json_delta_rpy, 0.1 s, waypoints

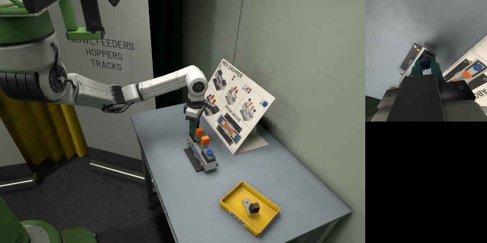R 760 245 108, 0 0 -100, 49 87 0, 25. Base. Camera 613 -541 760, 9 79 -61, 99 -11 1

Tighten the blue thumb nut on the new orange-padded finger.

{"arm": {"position": {"x": 0.0, "y": 0.2, "z": -0.3}, "rotation": {"roll": 0.0, "pitch": 0.0, "yaw": -31.0}, "grip": 0.21}, "base": {"forward": -0.4, "left": -0.3, "turn_left": 0.0}}
